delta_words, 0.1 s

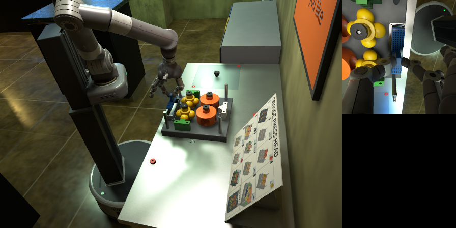R -98 705 1026, -9 100 -1, -96 -9 26, 5, tips 0 -16 175, 30 94 176, 0 12 177, -30 98 175. Base. Camera 863, -9 63 77, 99 14 0

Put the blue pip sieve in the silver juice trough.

R down 12 tipaway 0 close 5t500525487i500500501m500462477r500500500 B500500500
